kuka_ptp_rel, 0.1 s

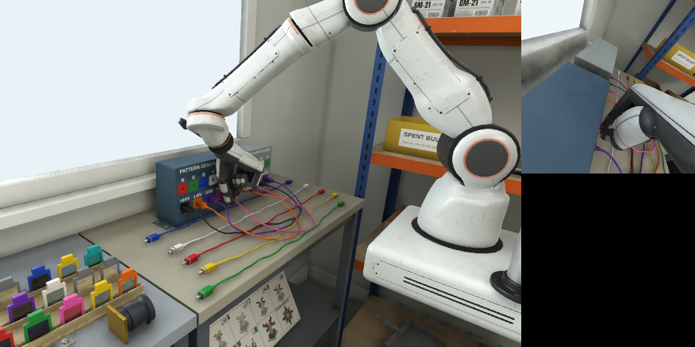R joints -23 35 97 -61 81 123, 621 81 59, 15 -3 -99, -15 -99 0, 0, tips 20 56 176, 24 77 179, 9 61 96, -13 57 86, -30 57 77. Torso joints 486. Base. Camera 6 783 427, 56 -77 -30, -79 -61 6

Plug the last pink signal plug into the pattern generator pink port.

PTP_REL {A1 0.09, A2 0.50, A3 -0.84, A4 0.10, A5 0.84, A6 -0.20}
SET_middle({middle_x 0.0, middle_y -0.1, middle_z -1.1})
SET_ring({ring_x 0.0, ring_y 0.0, ring_z -1.1})
